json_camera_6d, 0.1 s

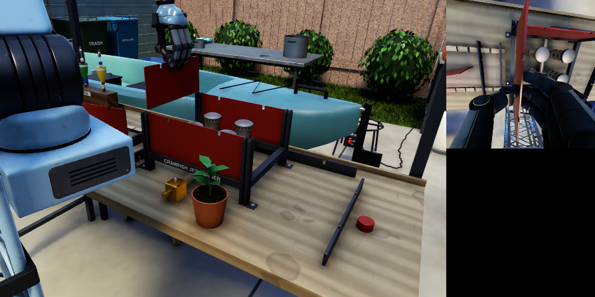R -166 -296 1078, 10 93 35, 85 10 -51, 0, tips 0 -12 175, 30 9 177, 0 9 178, -30 9 178. Base. Camera 544, 3 -91 -42
{"arm": {"position": [-0.166, -0.296, 1.078], "rotation": [0.513, -0.348, 0.785, 0.853, 0.101, -0.512], "gripper": 0.000, "thumb": [0.000, -0.012, 0.175], "index": [0.030, 0.009, 0.177], "middle": [0.000, 0.009, 0.178], "ring": [-0.030, 0.009, 0.178]}, "base": [0.000, 0.000, 0.000]}

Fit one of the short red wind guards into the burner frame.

{"arm": {"position": [-0.166, -0.291, 1.081], "rotation": [0.515, -0.344, 0.786, 0.853, 0.108, -0.511], "gripper": 0.000, "thumb": [0.000, 0.016, 0.159], "index": [0.030, -0.004, 0.171], "middle": [0.000, -0.007, 0.171], "ring": [-0.030, -0.006, 0.171]}, "base": [0.000, 0.000, 0.000]}
